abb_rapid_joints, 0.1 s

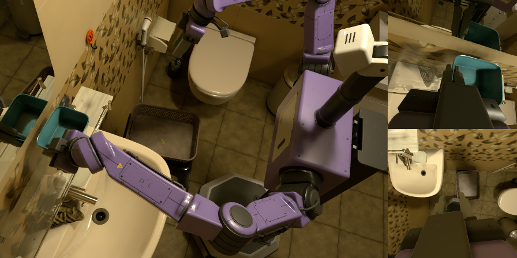R joints 160 20 37 91 -6 -74 42, 529 -96 1243, 29 24 -93, 25 -95 -16, 34. L joints 129 40 52 63 -48 -59 35, 736 337 1217, 69 -11 -71, 0 -99 16, 9. Torso joints 772. Camera 420 643 2085, -1 -50 -87, -95 -26 17
T_ROB_R: MoveAbsJ [160.1,19.9,37.3,91.1,-5.5,-73.6,42.3], vmax, fine, tool0;
T_ROB_R: g_MoveTo 33.5;
T_ROB_L: MoveAbsJ [129.3,40.4,52.1,62.9,-48.1,-59.2,34.7], vmax, fine, tool0;
T_ROB_L: g_MoveTo 8.5;
Set_torso [772.0];

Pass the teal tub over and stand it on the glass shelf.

T_ROB_L: MoveAbsJ [129.3,40.7,51.7,63.6,-48.7,-58.4,35.0], vmax, fine, tool0;
T_ROB_L: g_MoveTo 6.1;
